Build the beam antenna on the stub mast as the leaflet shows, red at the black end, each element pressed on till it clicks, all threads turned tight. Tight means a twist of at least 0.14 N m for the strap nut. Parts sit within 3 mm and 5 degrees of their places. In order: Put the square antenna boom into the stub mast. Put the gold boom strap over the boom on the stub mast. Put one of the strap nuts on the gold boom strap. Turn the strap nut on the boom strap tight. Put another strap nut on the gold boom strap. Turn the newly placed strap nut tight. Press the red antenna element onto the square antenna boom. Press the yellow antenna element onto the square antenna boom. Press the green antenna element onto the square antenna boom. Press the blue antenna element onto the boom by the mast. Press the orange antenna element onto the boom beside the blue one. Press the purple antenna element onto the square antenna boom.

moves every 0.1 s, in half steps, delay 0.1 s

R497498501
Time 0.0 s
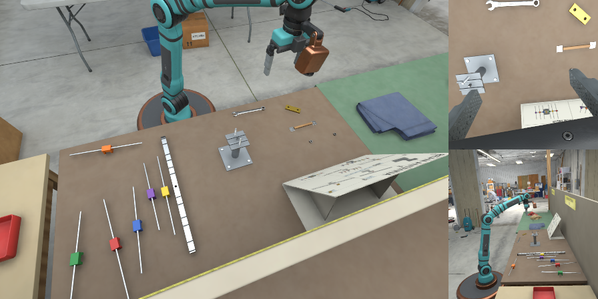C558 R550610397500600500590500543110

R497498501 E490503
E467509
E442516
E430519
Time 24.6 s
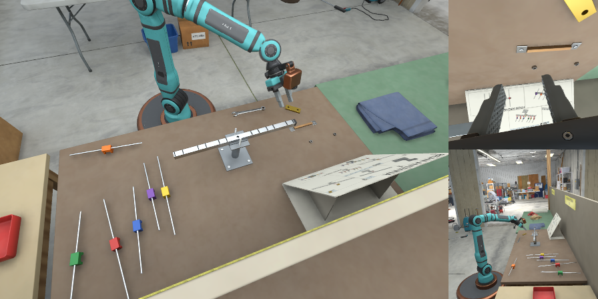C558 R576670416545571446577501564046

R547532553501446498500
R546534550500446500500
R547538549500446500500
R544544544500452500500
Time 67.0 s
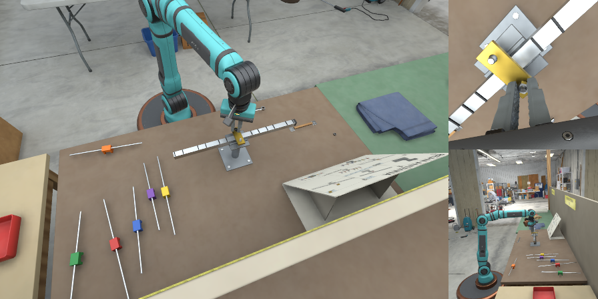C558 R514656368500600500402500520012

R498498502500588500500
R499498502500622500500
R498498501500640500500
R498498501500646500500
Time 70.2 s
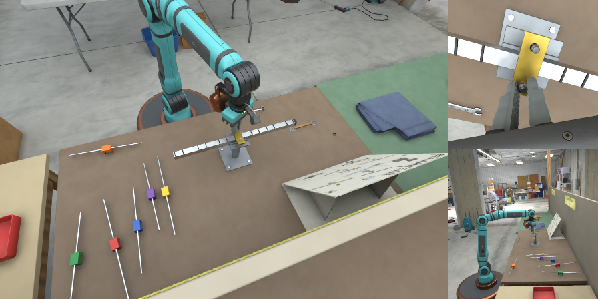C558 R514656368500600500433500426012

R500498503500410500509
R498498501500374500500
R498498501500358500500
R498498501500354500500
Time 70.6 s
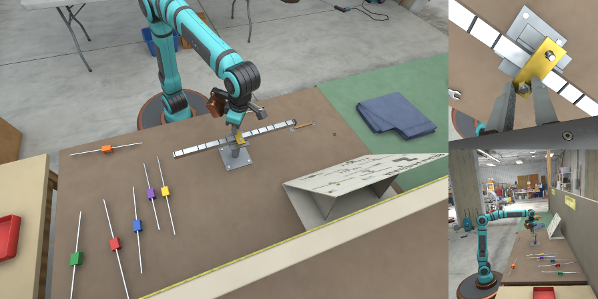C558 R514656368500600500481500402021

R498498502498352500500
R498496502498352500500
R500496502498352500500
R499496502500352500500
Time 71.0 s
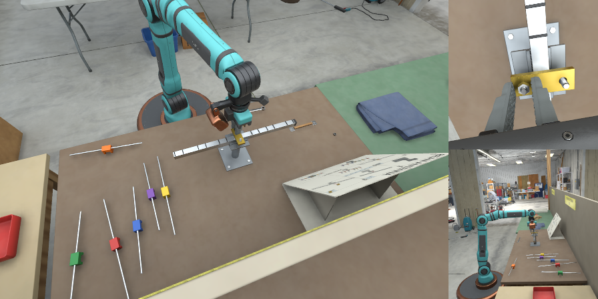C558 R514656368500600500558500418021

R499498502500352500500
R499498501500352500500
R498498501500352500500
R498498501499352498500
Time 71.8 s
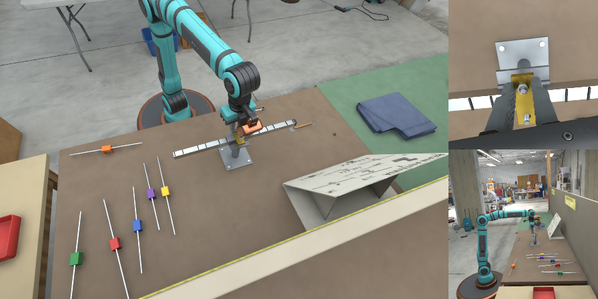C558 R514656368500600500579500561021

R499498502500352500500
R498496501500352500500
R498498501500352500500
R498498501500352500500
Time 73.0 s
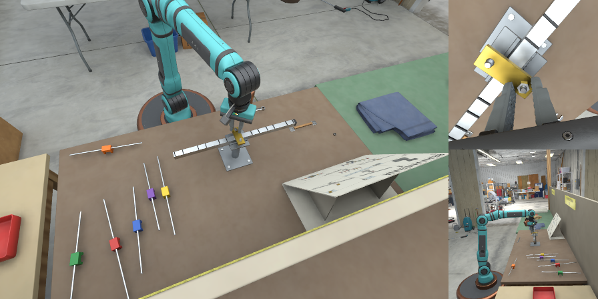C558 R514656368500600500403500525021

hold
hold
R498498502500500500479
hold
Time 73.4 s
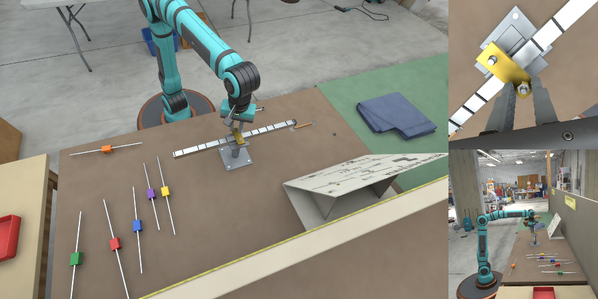C558 R514656368500600500402500521020

hold
hold
R498498502500508500500
R498498502500546500500
R498498502500590500500
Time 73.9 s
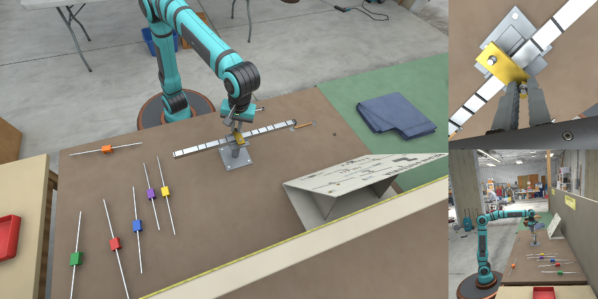C558 R514656368500600500403500523012

R499498502500626500500
R499498503500644500500
R499498503500650500500
R499498501500652500500
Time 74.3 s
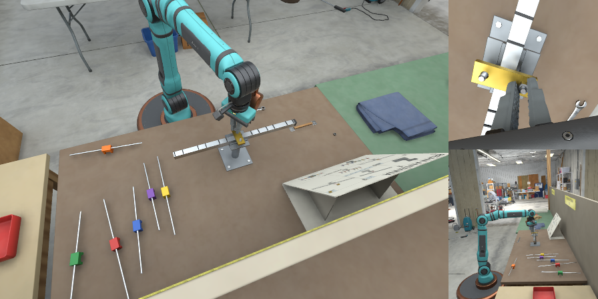C558 R514656368500600500429500571012

R499498502500652500500
R499498502500652500500
R500498502500654498500
R498498502500654498500
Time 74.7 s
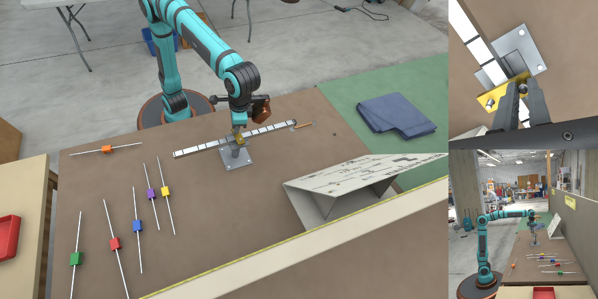C558 R514656368500600500514500599012

R499498502500654500500
R499498503500652500500
R500498503500652500500
R499498502500652500500
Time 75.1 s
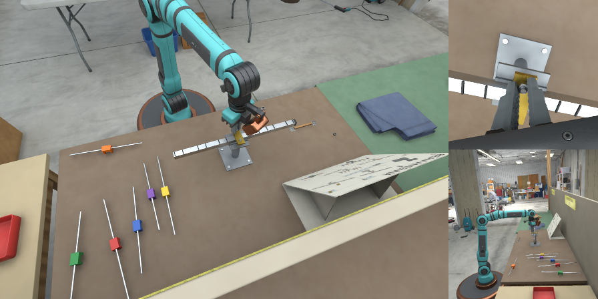C558 R514656367500600500577500564012

R498498504500654500500
R499498504500654500500
R500498502500654500500
R498498502500652500500
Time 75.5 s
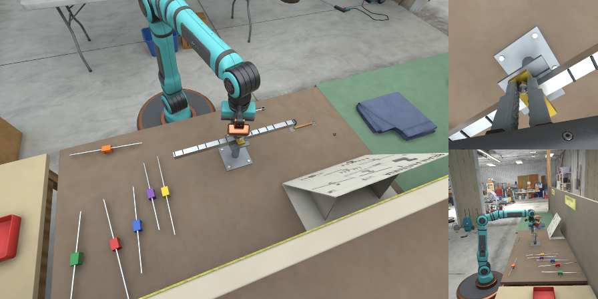C558 R514656367500600500597500476012

R499498503502652499500
R499498503502652499500
R500498503501654499500
R501498503500646500500
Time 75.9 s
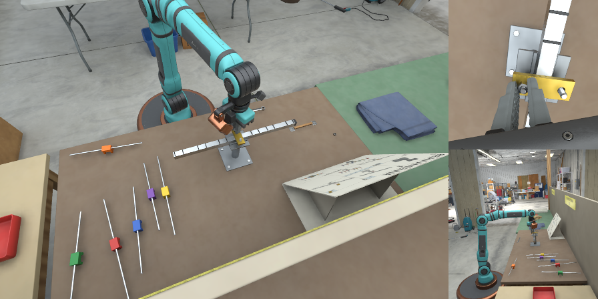C558 R514656367500600500548500412012

R499498502500608500500
hold
hold
hold
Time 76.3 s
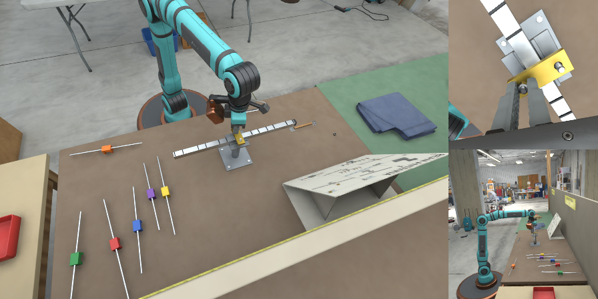C558 R514656368500600500494500400012

hold
hold
R500498502500500500514
hold
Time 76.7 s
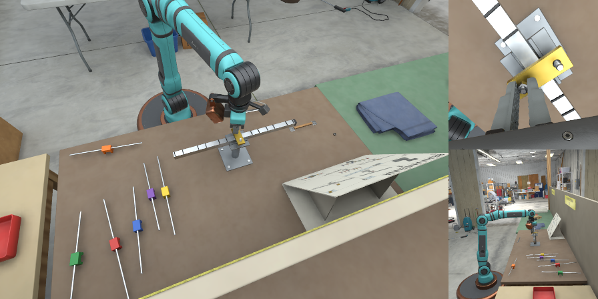C558 R514656368500600500493500400014

hold
hold
R498496502
R498484502
R498474502500494498500
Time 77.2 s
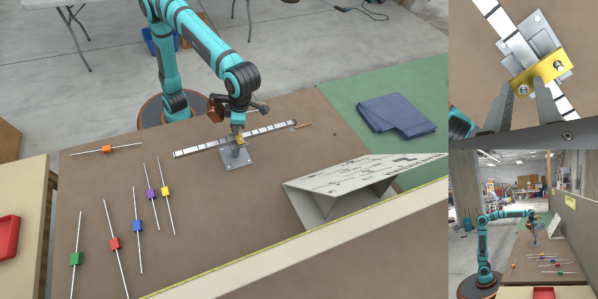C558 R514656368500600500493500400026

R498474502500454500500
R498484502500410500500
R498492500500374500500
R498496502500356500500
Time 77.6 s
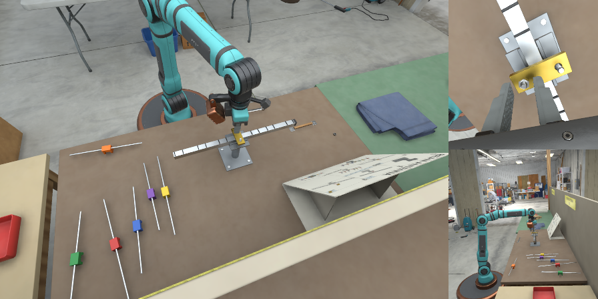C558 R514653368500600500529500404026

R498496501500350500500
R499498502498348499500
R499498502498346499500
R498498501499346498500
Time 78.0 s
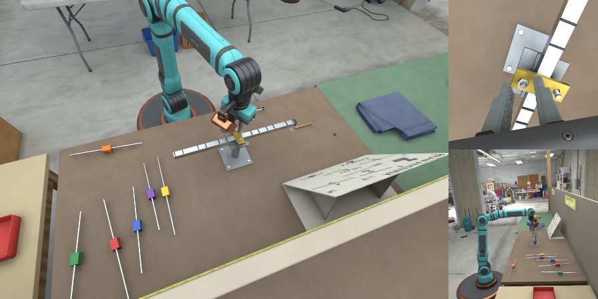C558 R514653368500600500590500456026

R498498501500346500500
R502496501500354500504
R520486505500388500500
R543476511498426500500
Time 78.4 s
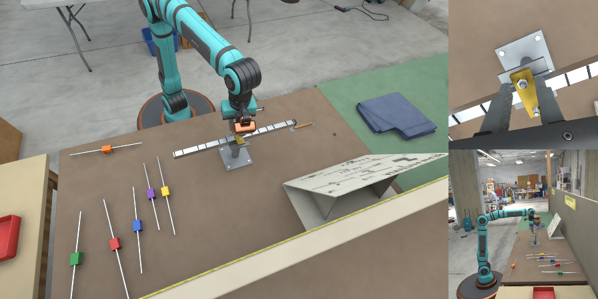C558 R515652368500600500595500532030

R575476517498450499500
R603482520500456500500
R623492523500454500500
R635498524500450500500
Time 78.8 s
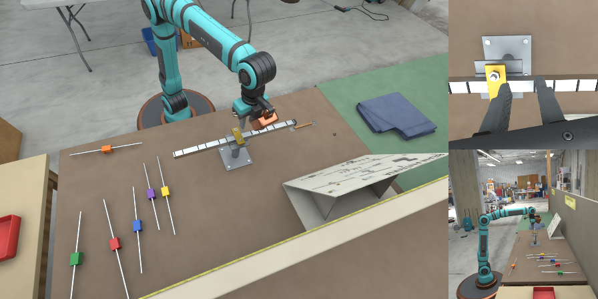C558 R526650370500600500584500554030

R636502528501450498500
R637504527501450498500
R636506526501450499500
R635506526500450500500
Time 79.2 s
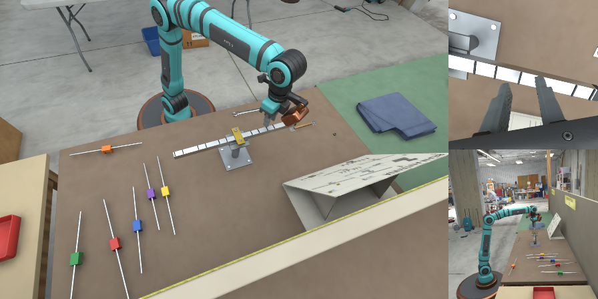C558 R551650374500600500564500577030

R635506525499450498500
R636506525499450498500
R636504526501450497500
R636506526502450499500
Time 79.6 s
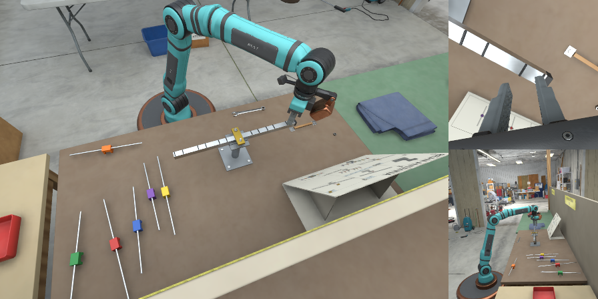C558 R572652378500600499540501591030

R634510526502448499500
R633516526500448500500
R630524527499450498500
R628532529500450498500
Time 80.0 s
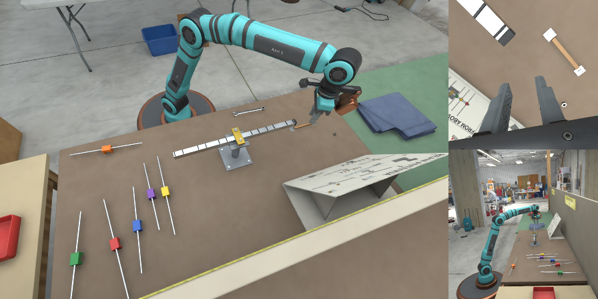C558 R591654381499600500517500599030

R625546527500450498500
R618558528500450500500
R612572528500450500500
R602582527500450500500
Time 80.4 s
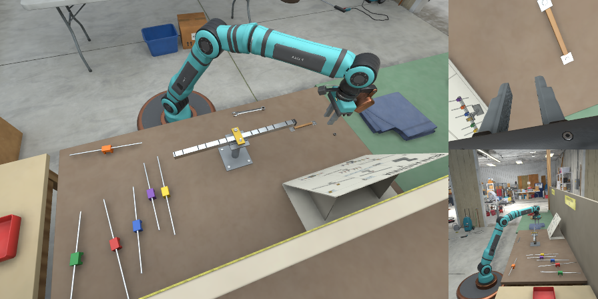C558 R613663386500600500486500599030

R593592527500450498500
R583600524500450498500
R571600522501460498500
R559594519500470500500
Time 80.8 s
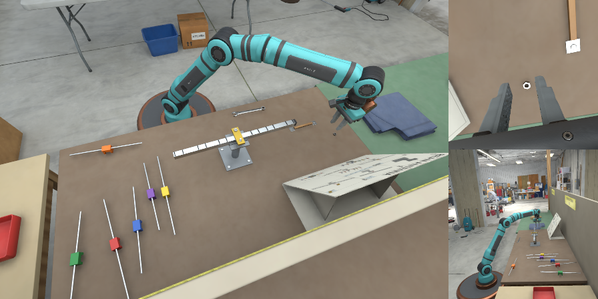C558 R628678390500600500460500592030

R545578517500482500500
R531558515
R518536509
hold
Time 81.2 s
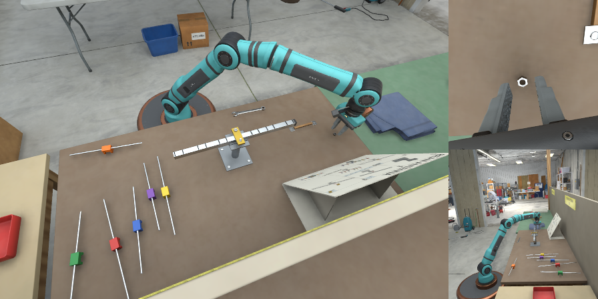C558 R634689392500600500453500588030

hold
hold
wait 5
R498500499501504498500
R496506498501508498500
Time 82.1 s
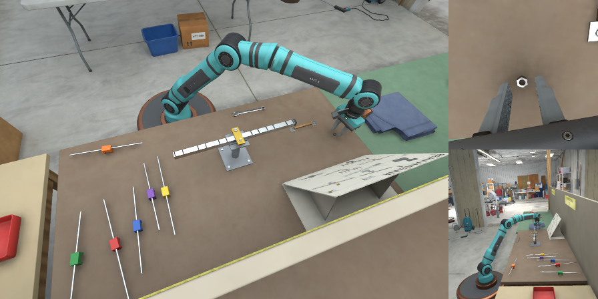C558 R634690392500600500454500589030

R496510498500512500500
R497512501500514500500
R497512501
R497512501500508500500
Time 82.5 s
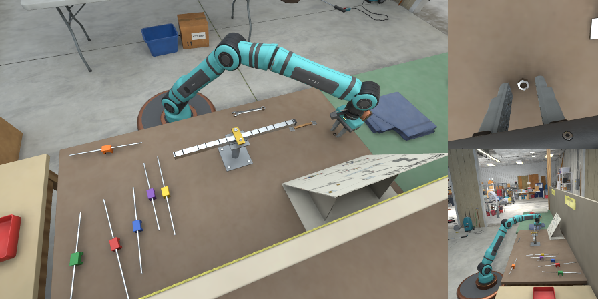C558 R634692392500600500459500591030

R498508499
hold
hold
R497498501
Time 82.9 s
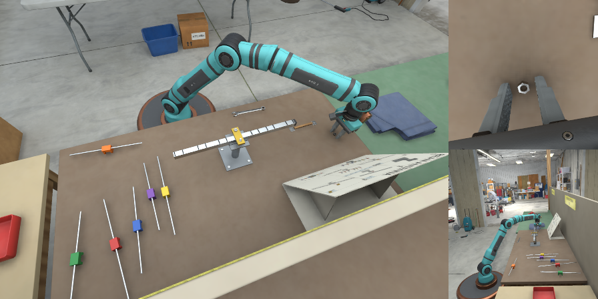C558 R634694391500600500461500592030

R497496501500500500470
hold
R497496501
hold
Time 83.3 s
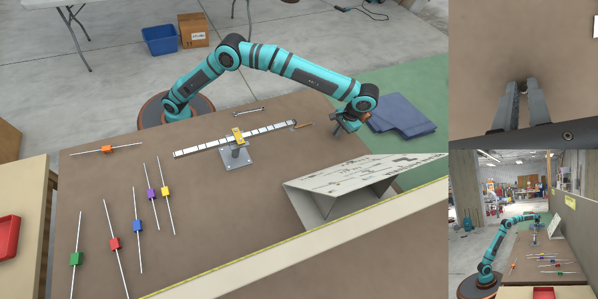C558 R634694391500600500461500592012

R497486501
R497464501
R497444501
R497430501
R497438501
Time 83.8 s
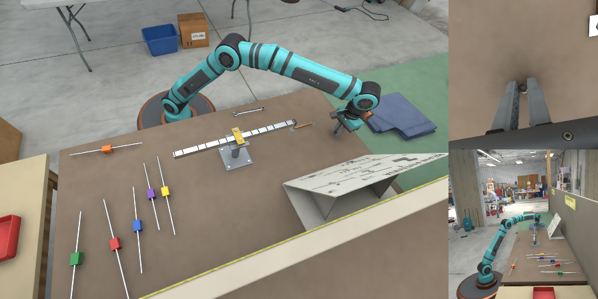C558 R634689391500600500461500592012

R497458501
hold
hold
hold
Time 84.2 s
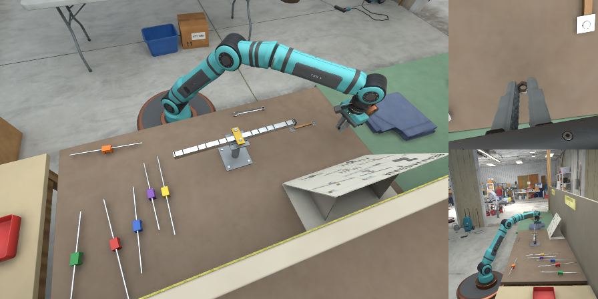C558 R634683391500600500461500592012

hold
R486470498501498498500
R470444494501494498500
R440422483500490500500
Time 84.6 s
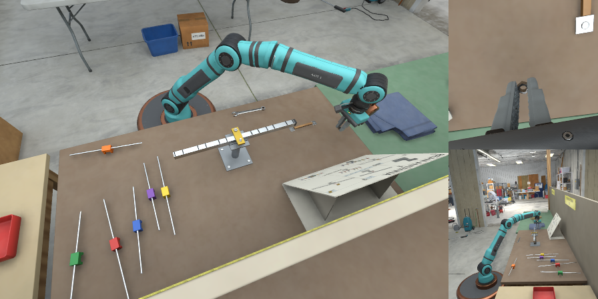C558 R634682391500600500461500592012

R411418475500488500500
R389426470500486500500
R377430466500486500500
R370438465500486500500
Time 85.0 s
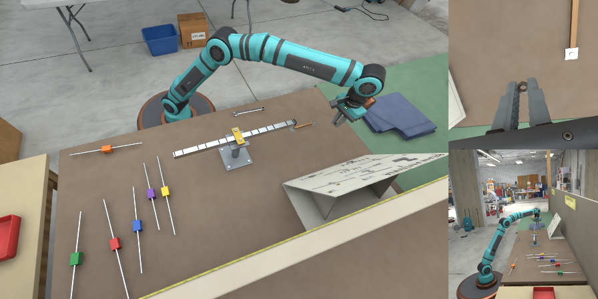C558 R618668387500600500454500589012

R368442463500486500500
R368446462500484500500
R366446461499484502500
R367448462499484502500
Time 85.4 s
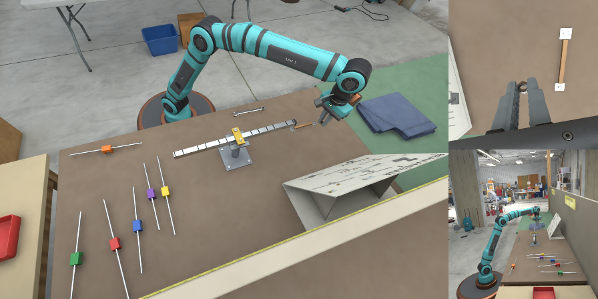C558 R600661381501600501447500585012

R365448462499486502500
R366448464500486500500
R365448463500486500500
R365448462500484500500
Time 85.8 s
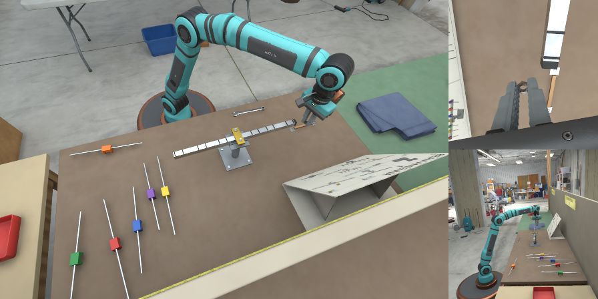C558 R577652374501600501440500580012

R366450462499484502500
R364454462499484502500
R363460462499486502500
R361468459500486500500
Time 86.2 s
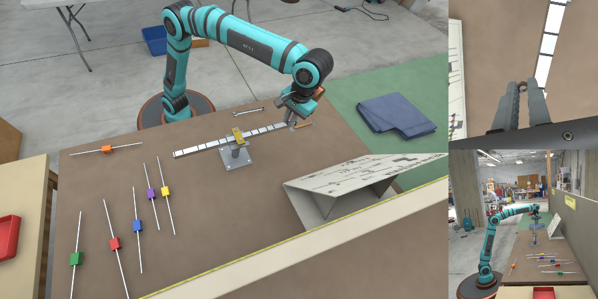C558 R556645368500600500433500574012

R359480460500486500500
R360494457500484500500
R362508459499486501500
R376524463499488501500
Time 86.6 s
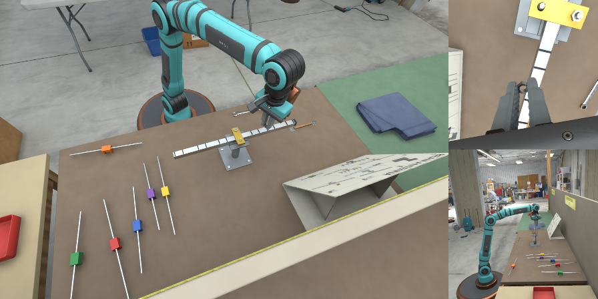C558 R535644361501600501427500569012

R392534467
R416536474
R437532481
R461520489
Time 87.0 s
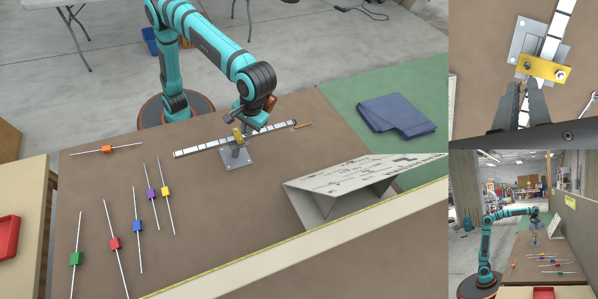C558 R521649357500600500425500566012

hold
hold
hold
hold
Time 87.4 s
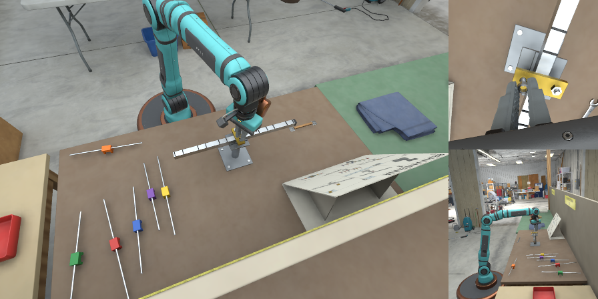C558 R518651356500600500425500566012

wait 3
R500498503
hold
hold
R499500501
R501504501
R501508501
R500510503
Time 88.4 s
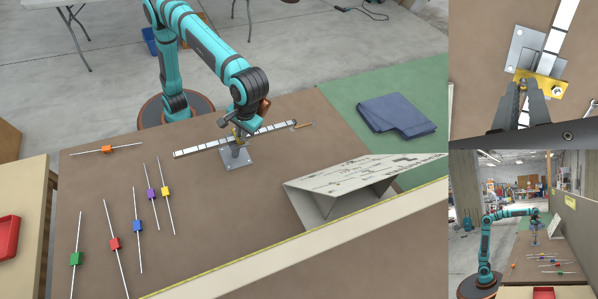C558 R518652356500600500425500566012

R499512501
R499512501
R499512501
R499512501
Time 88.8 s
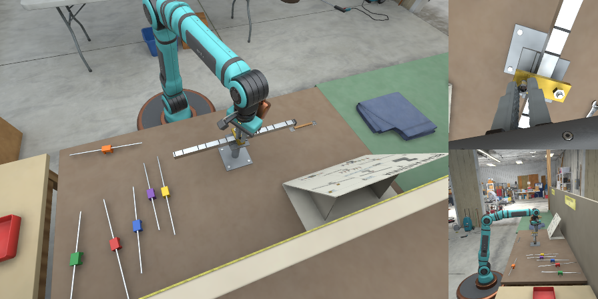C558 R518654356500600500425500566012

R499510501
R499498501
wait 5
R499498501500544500500
R499498501500588500500
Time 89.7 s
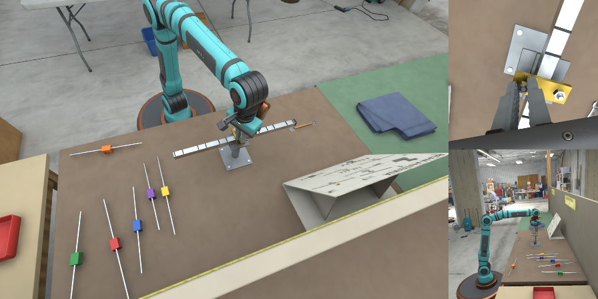C558 R518654356500600500428500569012

R499498501500622500500
R499498502500636500500
R499498502500642500500
R499498502500644500500
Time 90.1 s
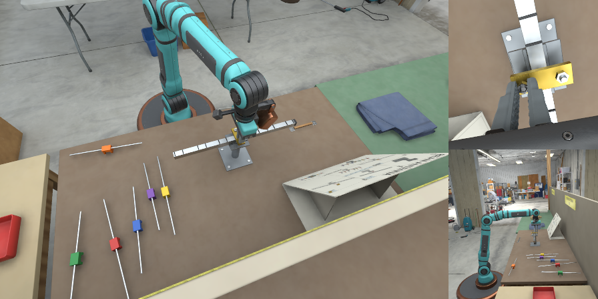C558 R518655356500600500479500598012

R500498502500646500500
R500498502500646500500
R500498500499646498500
R498498501499646498500
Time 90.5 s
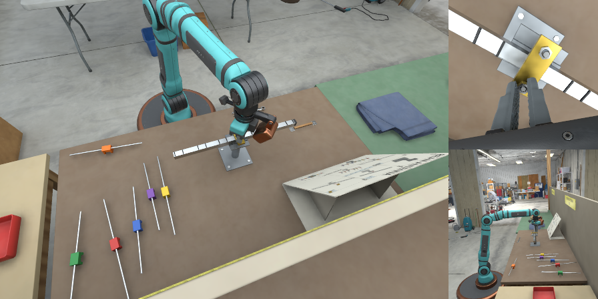C558 R518655356500600501563500578012

R498498501499644498500
R499498502500644500500
R499498502500646500500
R500498500500646500500
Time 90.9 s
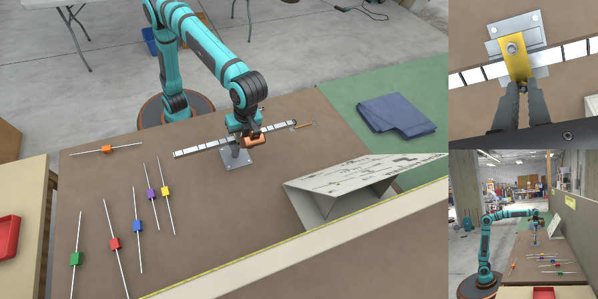C558 R518655356500600500598499520012

R498498500500646500500
R498498500500646500500
R498498501500646500500
R498498501500644500500
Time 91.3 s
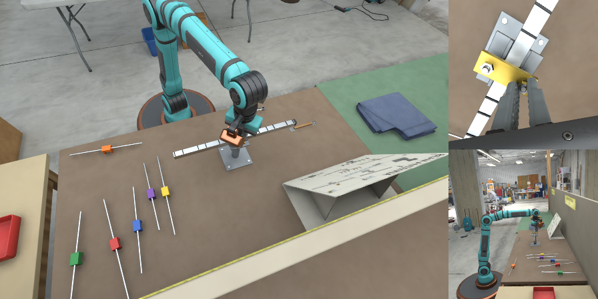C558 R518655356500600500577499436012

R498498501500644500500
R499498502501644498500
R497498501503646499500
R498498501502646499500
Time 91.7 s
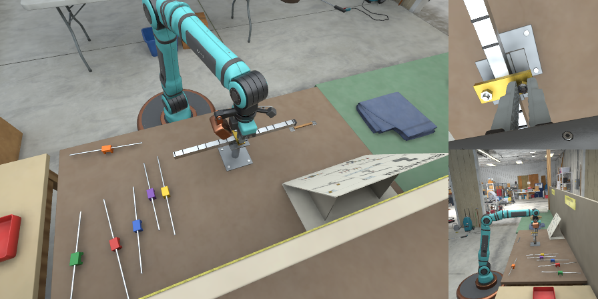C558 R518655356500600500509499400012

R498498502502646500500
R498498502502638500500
R498498501502602499500
hold
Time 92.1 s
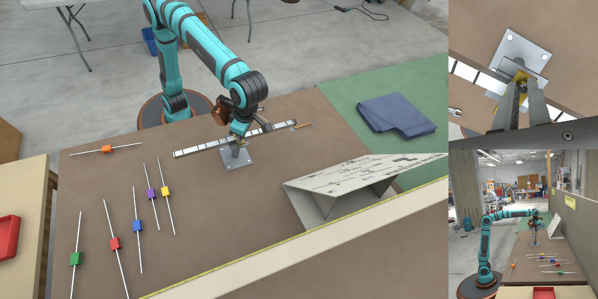C558 R518655356500600500440500420012

R498498501
R498498501500508500500
hold
hold
